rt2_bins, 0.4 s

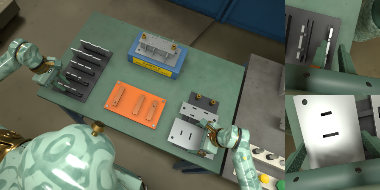R 412 -292 31, 0 40 -92, 100 -1 0, 110. L 390 300 91, 0 -41 -91, -100 0 0, 24. Base. Camera 176 -101 859, 37 10 -92, 38 -92 5

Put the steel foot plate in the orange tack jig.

0 130 138 151 128 128 128 24 128 128 128 128 128 128 200 128 128 128
